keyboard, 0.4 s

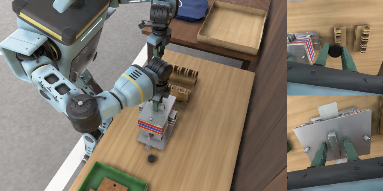R 43 818 636, -1 100 0, 41 1 91, 40. L 55 733 861, 1 100 0, 65 0 76, 30. Base. Camera 1005, -2 77 64, 100 2 0

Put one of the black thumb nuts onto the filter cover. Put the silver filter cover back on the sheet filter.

R> a7 r31 s6 q1 L> s2 q1 x18
